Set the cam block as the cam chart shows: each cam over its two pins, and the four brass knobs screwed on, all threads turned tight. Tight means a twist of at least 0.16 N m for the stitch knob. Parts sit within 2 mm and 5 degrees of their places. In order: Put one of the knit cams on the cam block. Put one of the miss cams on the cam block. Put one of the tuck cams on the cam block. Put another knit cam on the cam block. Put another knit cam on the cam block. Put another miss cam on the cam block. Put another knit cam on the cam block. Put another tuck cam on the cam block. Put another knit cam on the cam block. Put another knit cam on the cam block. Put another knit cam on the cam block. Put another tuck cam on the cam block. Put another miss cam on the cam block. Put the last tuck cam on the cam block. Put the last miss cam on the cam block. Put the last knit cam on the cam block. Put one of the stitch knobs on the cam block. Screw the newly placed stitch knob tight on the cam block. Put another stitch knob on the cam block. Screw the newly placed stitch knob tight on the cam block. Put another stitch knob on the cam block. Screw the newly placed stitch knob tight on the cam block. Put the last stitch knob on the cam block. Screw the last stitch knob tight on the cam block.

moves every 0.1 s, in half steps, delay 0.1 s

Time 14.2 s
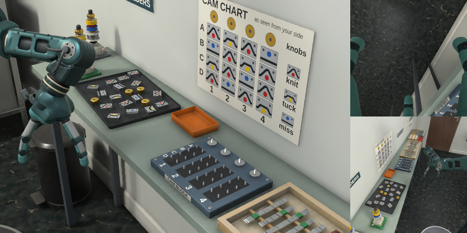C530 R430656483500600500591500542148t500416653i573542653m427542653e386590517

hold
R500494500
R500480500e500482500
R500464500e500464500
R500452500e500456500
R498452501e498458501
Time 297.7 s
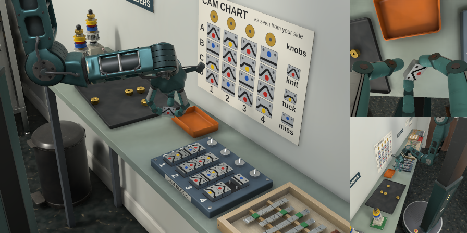C530 R490660545498596527492527404032t500482649i524514651m476514651e425608500

R440514578504468498500t500499500
R441518571503472496500
R447522561501476497500
R452526552501478497500
R462526545500482496500
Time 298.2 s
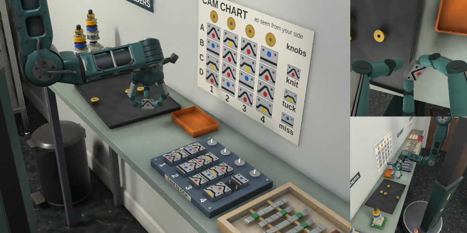C530 R476665561494596527514527405032t500481649i524514651m476514651e423608500

R466526536498486496500
R473522526498488496500t500501500
R480516518501492497500
R489510510502496499500
R497504504500498500500
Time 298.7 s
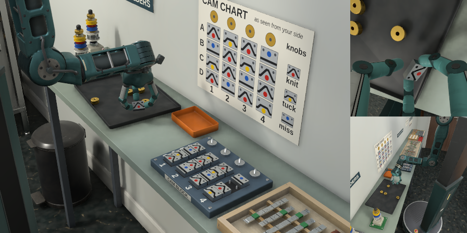C530 R469671568494597525524526407032t500482649i524514651m476514651e423608500

hold
hold
R500510500t500499500
R499520498
R499522498
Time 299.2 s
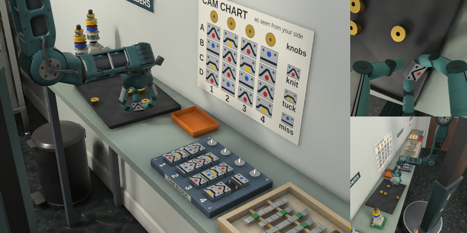C530 R470674568494597525524526406032t500481649i524514651m476514651e424608500

R500518500
hold
R502502499
R502500499t500501500
R500500500
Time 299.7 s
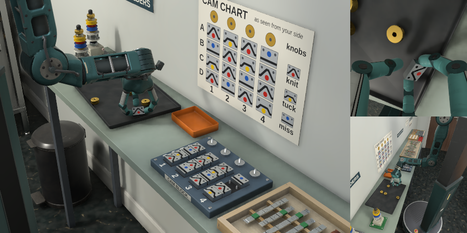C530 R470676568494597525524526406032t500482649i524514651m476514651e424608501

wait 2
R500498500t500496501i492495497m508495497
Rt500488503i500500499m499500500
R500498500t500484504i506503501m494504501
Rt500487503i507504501m493504501
R500498500i507504501m494504501
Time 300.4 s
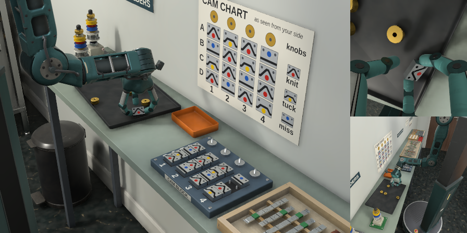C530 R470675568494597525524526406048t500467652i528516652m472516652e424608501

R500496500i503502500m497502500
Rm499500500
hold
hold
R499496498t500503499i497498500m504498500
R499492498i498499499m503498499
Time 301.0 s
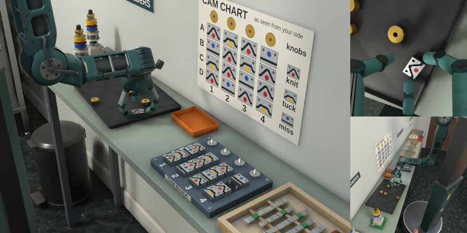C530 R470674568494597525524526407053t500465653i531518652m470518652e424608501

R500482500t500502500i499500500m501499500
R500474500i499500500m501499500
R500478500t500501500i498499500m502499500
R500488500t500500501i501501500m499500500
Rt500502500i498499500m502499500
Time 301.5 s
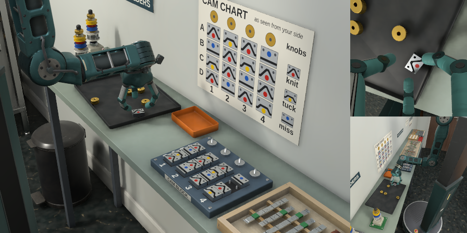C530 R470670568495597525524526406048t500468652i528516652m472516652e423608500

R500502500t500501500i499500501m500500501
R500504500t500503499i498499500m503499500
R501504502501500502500t500499500i499500501m500500501
Rt500499500
R500502500m499501500
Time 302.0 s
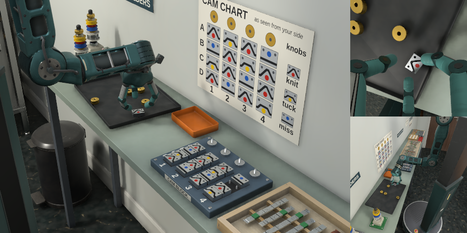C530 R470670568494597525524526407046t500469652i528516652m473515653e424608500

hold
hold
R498504505498498501500
R498508510
R499514507
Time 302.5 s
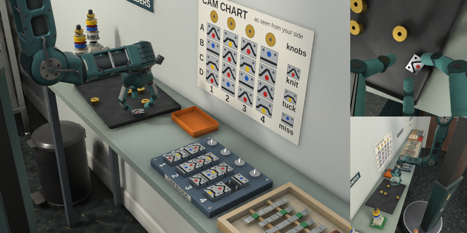C530 R469671569493597525525526407047t500468652i527516653m472516653e424608501

R499520503
R500522500
R500516500
R500508500
R500504500
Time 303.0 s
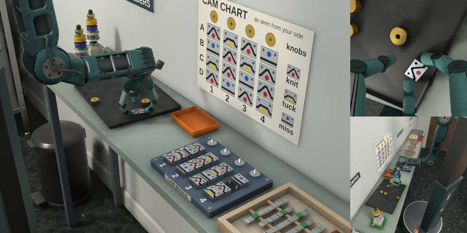C530 R469676569493597525525526407047t500468652i527516653m472516653e425608502

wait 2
Rt500505500i495497500m504497500
R500502500
Rt500505500m504497500
Rt500502499i496497498m504498498
Rt500505498i491495496m509495496
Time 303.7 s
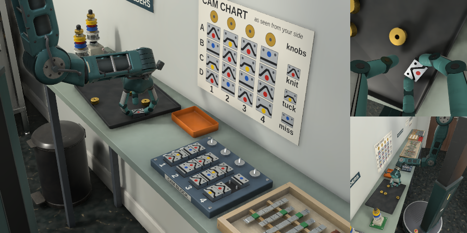C530 R470676569493597525525526407040t500474652i525514653m475515653e425608502

Rt500506497i488493494m512493495
R498492501t500506498i487493495m512493495
R500482500t500504498i487492494m513493494
R500468500m513493495
R500462500i488493495m512493495
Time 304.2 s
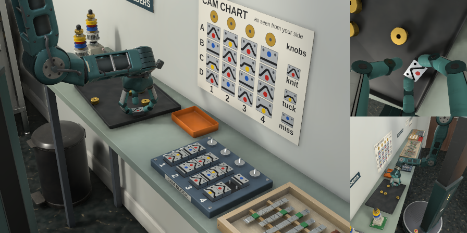C530 R469674569493597525525525407033t500481649i523513652m476514652e425608501

R500474500t500499500
Ri489493495m511493495
hold
Rt500501500i487493495m513493495
R502498499t500502500i486492494m514492494
R507490492500502500500
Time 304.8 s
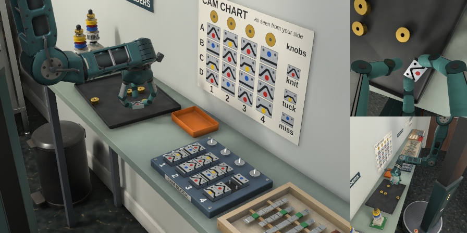C530 R469669569493597525525526407033t500481649i523513652m476514652e424608501

R515484486501506502500
R524478475502510504500t500499500i488493495m512493495
R531474467503512505500t500498500i489494495m511494495
R538472460503516505500t500497501i490494496m510494496
R545472454500520504500
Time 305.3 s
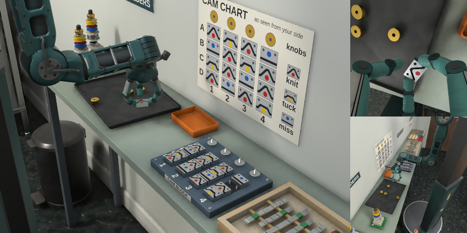C530 R475664563492596527517528405033t500481649i523513652m476514652e424608500

R551476445500522504500t500501500i488493495m512493495
R557478435500526504500t500502499i487493494
R562482426497530504500m513493495
R565486418497532504500i488493495m512493495
R567490413497534504500t500499500
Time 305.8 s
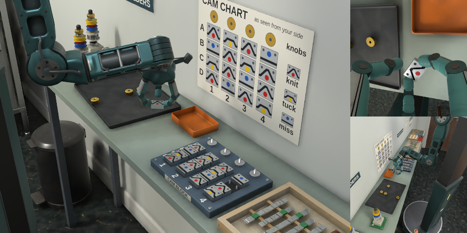C530 R490658546495596529493528404032t500481649i523513652m476514652e427608500

R568492410499536503500t500499500
R571496406498536501500
R569498403497536499500t500501500i487492495m513492495
R568502401497536499500t500502500i486492494m514492494
R565504400497536499500
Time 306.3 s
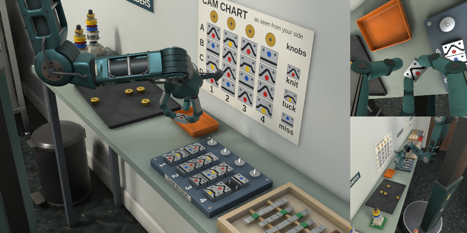C530 R510657518504596529458528413032t500481649i523513652m476514652e436607498

R563506401496536497500
R560510403496534497500t500499500i487493495m513493495
R553514408496532497500t500498500i489493495m511493495
R549516412496530497500t500497501i490494496m510494496
R544520417495528498500
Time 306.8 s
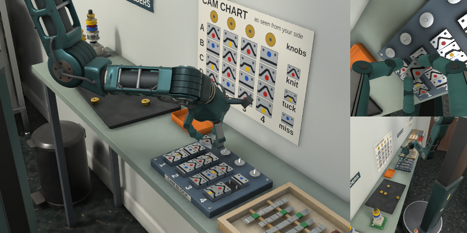C530 R526660492514596524434527430033t500480649i523513652m476514652e445605491

R539524424494526496500t500501500i488493495m512493495
R531528434494524496500i487492494m513492494
R524528444493520499500
R520524457493516499500i488493495m512493495
R513518467494512501500t500499500
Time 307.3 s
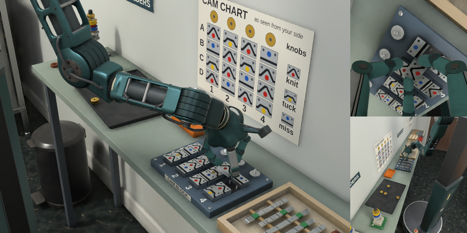C530 R534667475519597516422525443033t500481649i523513652m476514652e452602485

R507510481496506500500i489493495m511494495
Rm511494496
hold
Rt500501500i487493495m513493495
Rt500502499i487492494m514492494
